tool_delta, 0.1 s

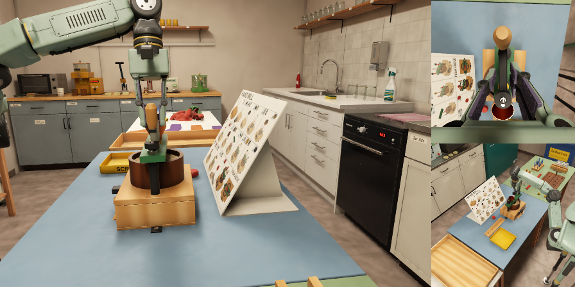R -140 104 646, 5 97 -25, -99 1 -16, 28. Base. Camera 337, 0 25 97, 100 1 0

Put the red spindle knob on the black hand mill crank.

R503500483500500499527 B500500500
